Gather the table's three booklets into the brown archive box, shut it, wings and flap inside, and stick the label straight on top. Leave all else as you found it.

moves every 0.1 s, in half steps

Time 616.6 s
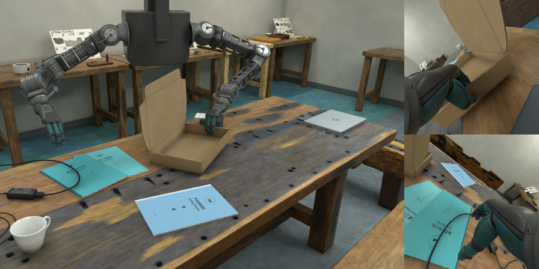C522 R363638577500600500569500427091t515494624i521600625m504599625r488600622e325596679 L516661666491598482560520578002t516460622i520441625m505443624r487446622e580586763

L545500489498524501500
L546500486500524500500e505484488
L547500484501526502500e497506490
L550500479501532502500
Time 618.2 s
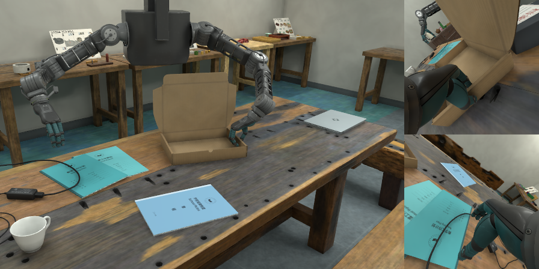C522 R363638577500600500569500427091t515494624i521600625m504599625r488600622e325596679 L547668649499600500599501511003t516461623i520442624m503445623r488447621e573591732

hold
Lt499469484m501511494r500501500
hold
Lt499474488i500521490m501509496
Lt499490496i500508497m501503498r500500499
Lt500501500i501499500m501499500r500499500
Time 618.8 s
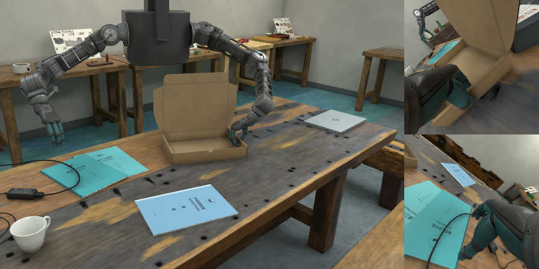C522 R363638577500600500569500427091t515494624i521600625m504599625r488600622e325596679 L547668649500600500599500510003t515462623i518442624m503444623r487446621e573590731

L500504500t501503500i501497500m500497500r500497500
Lt500505500i501496500m500496500r500495500
Lt500509501i501493501m500492501r500490500
Li502492500m501493501r500490500
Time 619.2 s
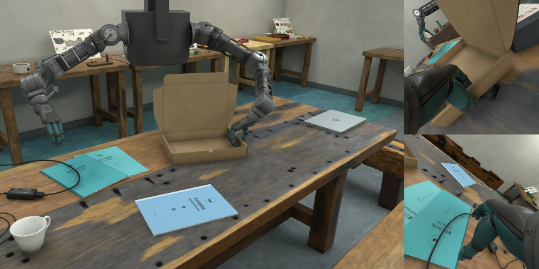C522 R363638577500600500569500427091t515494624i521600625m504599625r488600622e325596679 L547669649500600500599500510015t515467623i520436625m503439624r487440621e573590731

Lt500505501i501497500m501495501
L500498500t500506501i500497500m501495501r500493500
R499506496 L500488500t500506501i500497501m500494501r500494500
R499516490499500502500 L500474500
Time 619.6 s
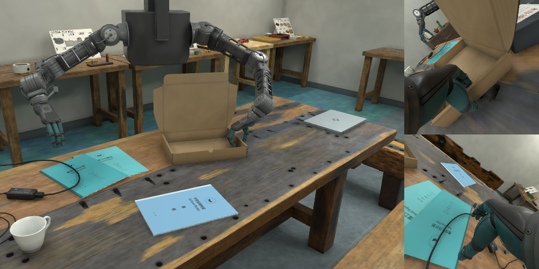C522 R362638576500600500569500427091t515494624i521600625m504599625r488600622e325596679 L547668650500600500599500510029t515475624i521431625m504431625r487430621e573590731

R500532479495498504500 L502450499500498500500
R500544473494498506500 L509430502502494499500i500499500
R499550469492498507500 L527414506502484499500
R496552468490496507500 L543408512501470502500
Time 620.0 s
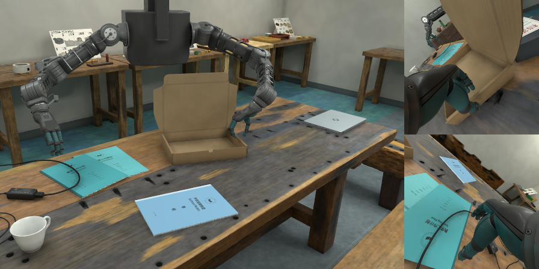C522 R362646571496600496570500428091t515494624i521600625m504599625r488600622e329600676 L549655650500600500599500515034t515478625i521429626m504429625r487428621e577585736

R496554468490496507500 L562404519501458502500
R499554469490496509500 L574402524502450499500e531444574
R499556469490498509500 L579400526502446499500e526442578
R497556470488498510500 L577400527500444500500e519446578
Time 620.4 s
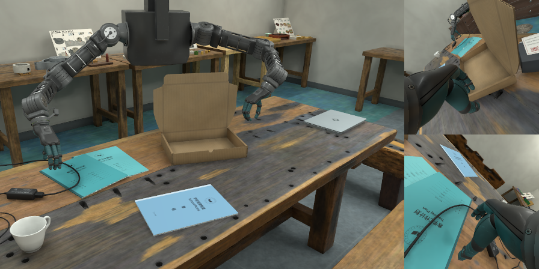C522 R361657564491599489571499430091t515494624i521600625m504599625r488600622e336604673 L563634655500600501588500547034t515478625i521429626m504429625r487428621e583574750

R496554472488496510500 L575402527500446500500
R496550474488496510500 L571408527500448500500
R497540478490498507500 L556426519500460500500
R499528484493498504500 L537450512500472500500
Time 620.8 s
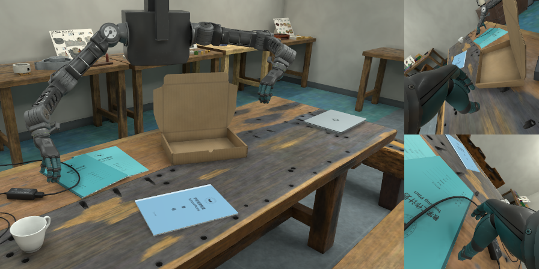C522 R361668558485597481573498432091t515494624i521600625m504599625r488600622e341607670 L577616660500600500566500575034t515478625i521429626m504429625r487428621e584566764

R498514492 L519476507500486500500
L507492502
hold
hold
R500500500
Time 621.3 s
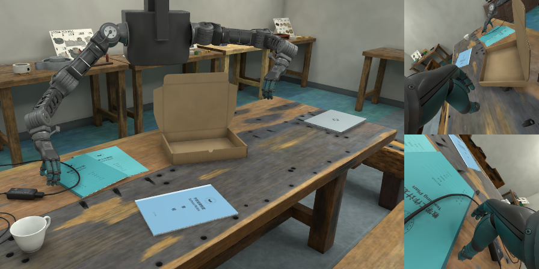C522 R360669557484597480573498432091t515494624i521600625m504599625r488600622e343608669 L580612661500600500561500579034t515478625i521429626m504429625r487428621e584565766

R499504498
R499510496
R498516494
R496518495
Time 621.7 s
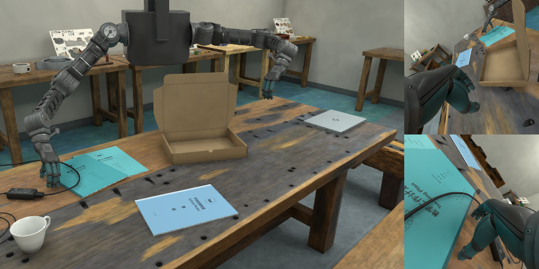C522 R360672556485597480573498432091t515494624i521600625m504599625r488600622e344608668 L580612661500600500561500579034t515478625i521429626m504429625r487428621e584565766

R499516498498500501500
R504516505
R510516518501504502500t500502501i500499500
R514514531501506502500t500503501
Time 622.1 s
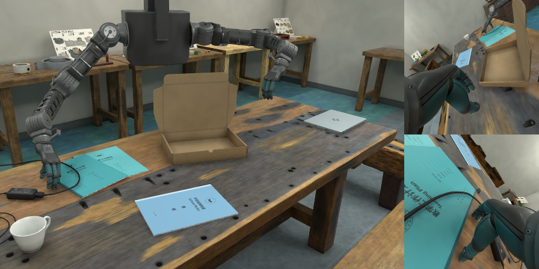C522 R361672557483596479572497431092t513493624i519601625m504599625r488600622e344609669 L579613660500600500561500579034t515478625i521429626m504429625r487428621e584565766

R520512546502510499500 L501500504
R524512558502512499500t503502501
R525512563502516499500t505502501i502497501
R528514565502518499500t506502501i503497501
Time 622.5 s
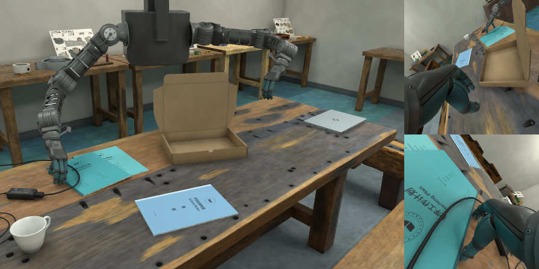C522 R365672567481596480565497424091t511494624i520601625m504599625r488600622e337611678 L579613660500600500561500579034t515478625i521429626m504429625r487428621e584565766

R529514562502518499500t507502500i503496501
R531514560502516499500
R526514551502512499500t508501500i502496501
R520516540502508499500t509501501i502496501
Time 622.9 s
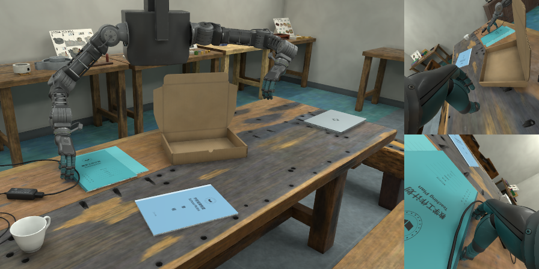C522 R369672576479596482557497418090t512495624i521600625m504599625r488600622e334613687 L579613661500600500561500579034t515478625i521429626m504429625r487428621e584565766

R512516526
Rt509501501
Rt510501501i502496501
hold
Rt510501500
R503512510t510501500
